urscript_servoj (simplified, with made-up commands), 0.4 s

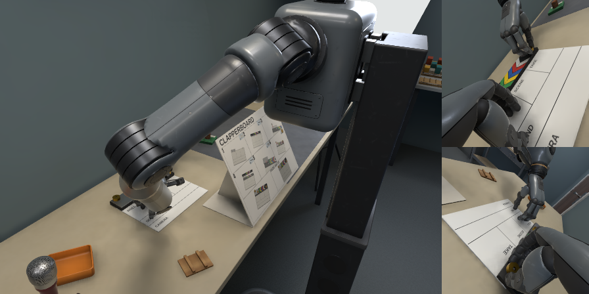R joints 57 24 -103 41 -29 44 72, 532 -30 34, -1 0 -100, -12 99 0, 16, tips 16 30 124, 25 62 124, 6 62 124, -13 40 59. L joints 33 58 -91 93 -13 -19 84, 458 170 20, 0 0 -100, -85 53 0, 37, tips 17 -20 124, 26 -74 125, 6 -74 124, -13 -40 66. Torso joints 854. Base. Camera -115 779 711, 41 -77 -49, -87 -49 4
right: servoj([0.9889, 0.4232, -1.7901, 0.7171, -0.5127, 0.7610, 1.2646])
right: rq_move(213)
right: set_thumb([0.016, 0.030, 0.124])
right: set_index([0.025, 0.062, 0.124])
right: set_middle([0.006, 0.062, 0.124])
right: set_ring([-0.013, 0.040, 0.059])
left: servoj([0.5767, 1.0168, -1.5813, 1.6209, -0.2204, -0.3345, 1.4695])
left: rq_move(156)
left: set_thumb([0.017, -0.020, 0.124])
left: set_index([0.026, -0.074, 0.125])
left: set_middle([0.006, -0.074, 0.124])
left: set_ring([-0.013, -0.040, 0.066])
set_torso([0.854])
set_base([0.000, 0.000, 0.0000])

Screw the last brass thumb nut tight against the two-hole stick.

right: servoj([1.1116, 0.5747, -2.0448, 1.1862, -0.4594, -0.0447, 2.0613])
right: rq_move(254)
right: set_thumb([0.018, 0.047, 0.119])
right: set_index([0.024, 0.055, 0.122])
right: set_middle([0.006, 0.054, 0.121])
right: set_ring([-0.013, 0.041, 0.058])
left: servoj([0.5729, 1.0030, -1.5862, 1.5947, -0.2171, -0.3293, 1.4677])
left: rq_move(153)
left: set_thumb([0.017, -0.019, 0.124])
left: set_index([0.026, -0.074, 0.126])
left: set_middle([0.006, -0.073, 0.124])
set_base([0.000, 0.000, 0.0002])
